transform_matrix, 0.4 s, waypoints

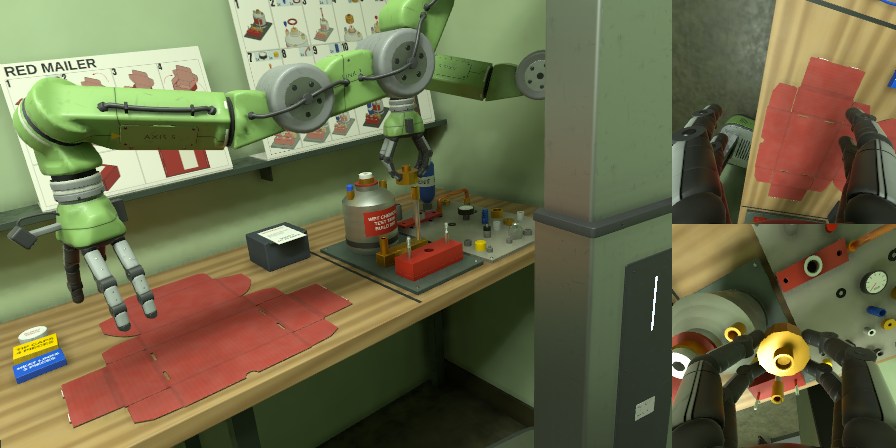R 402 84 175, 0 0 -100, -22 -98 0, 38, tips 19 -27 146, 18 26 146, -18 26 146, -18 -26 146. L 73 764 179, 0 0 -100, 92 40 0, 126, tips 18 74 147, 18 -74 147, -18 -74 147, -18 74 147. Base. Camera -633 701 458, 88 -35 -31, -41 -91 -12
right matrix: 0.975 -0.222 0.002 0.402 -0.222 -0.975 -0.001 0.084 0.002 0.001 -1.000 0.175; gripper: 0.038; thumb: 0.019 -0.027 0.146; index: 0.018 0.026 0.146; middle: -0.018 0.026 0.146; ring: -0.018 -0.026 0.146
left matrix: -0.396 0.918 -0.001 0.073 0.918 0.396 -0.001 0.764 -0.001 -0.001 -1.000 0.179; gripper: 0.126; thumb: 0.018 0.074 0.147; index: 0.018 -0.074 0.147; middle: -0.018 -0.074 0.147; ring: -0.018 0.074 0.147
base: 0.000 0.000 0.000

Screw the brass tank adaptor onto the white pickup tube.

right matrix: 0.869 0.495 0.002 0.416 0.495 -0.869 0.002 0.150 0.003 -0.001 -1.000 0.224; gripper: 0.022; thumb: 0.018 -0.010 0.140; index: 0.018 0.001 0.137; middle: -0.018 0.002 0.137; ring: -0.018 -0.001 0.137
left matrix: -0.396 0.918 0.000 0.073 0.918 0.396 -0.002 0.764 -0.002 0.000 -1.000 0.179
base: 0.001 0.000 0.000
